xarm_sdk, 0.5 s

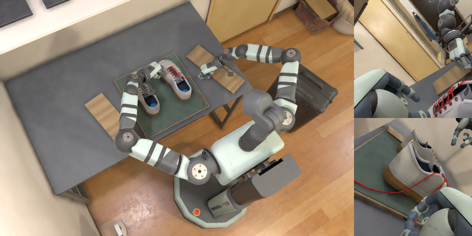R 494 -144 814, -7 17 -98, 37 92 13, 0, tips 14 33 91, 16 44 92, 5 38 53, -8 36 47. L 572 76 948, 1 -45 -89, -42 81 -41, 9, tips 13 -24 105, 13 -54 105, 5 -36 62, -8 -34 55. Base. Camera -35 455 2260, 26 -23 -94, -52 -85 6
right.set_servo_cartesian([494.1, -143.8, 814.5, 172.4, -7.2, 158.9])
right.set_gripper_position(0)
right.move_thumb(14.4, 33.3, 91.1)
right.move_index(15.9, 43.7, 91.8)
right.move_middle(5.5, 37.6, 52.7)
right.move_ring(-8.4, 35.7, 47.3)
left.set_servo_cartesian([572.4, 75.6, 947.6, -155.3, -10.3, -157.6])
left.set_gripper_position(92)
left.move_thumb(12.8, -24.0, 104.6)
left.move_index(12.6, -54.3, 105.4)
left.move_middle(5.3, -36.3, 62.4)
left.move_ring(-8.2, -33.7, 55.2)
base.move(0.0, 0.0, 0.0)

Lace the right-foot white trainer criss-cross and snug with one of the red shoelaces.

right.set_servo_cartesian([516.4, -138.8, 876.3, 161.4, -20.5, 147.9])
right.move_thumb(15.2, 39.8, 87.8)
right.move_index(16.8, 37.0, 87.9)
right.move_middle(5.5, 37.6, 52.6)
right.move_ring(-8.4, 35.8, 47.1)
left.set_servo_cartesian([560.9, 84.4, 967.8, -146.1, -22.8, -151.1])
left.set_gripper_position(90)
left.move_thumb(13.1, -24.1, 104.2)
left.move_index(12.7, -54.6, 104.7)
left.move_middle(5.2, -36.4, 62.0)
left.move_ring(-8.2, -33.7, 55.3)
base.move(0.0, 0.1, 0.0)
